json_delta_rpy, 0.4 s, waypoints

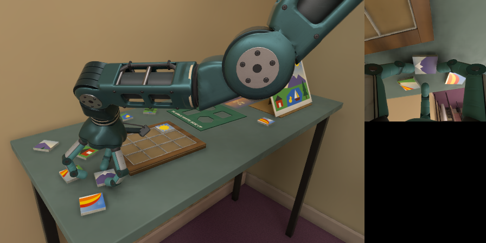R 515 228 9, 6 19 -98, -67 73 10, 49, tips 0 -33 137, 29 17 138, -27 16 136. Base. Camera 47 430 376, 65 -64 -42, -69 -73 4

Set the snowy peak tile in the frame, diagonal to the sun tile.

{"arm": {"position": {"x": -0.1, "y": -0.9, "z": 5.1}, "rotation": {"roll": 0.3, "pitch": 0.2, "yaw": 0.8}, "grip": 0.20, "thumb": {"thumb_x": 0.0, "thumb_y": 6.4, "thumb_z": 0.5}, "index": {"index_x": -11.4, "index_y": -6.7, "index_z": -4.7}, "middle": {"middle_x": 9.2, "middle_y": -4.7, "middle_z": -3.1}}}
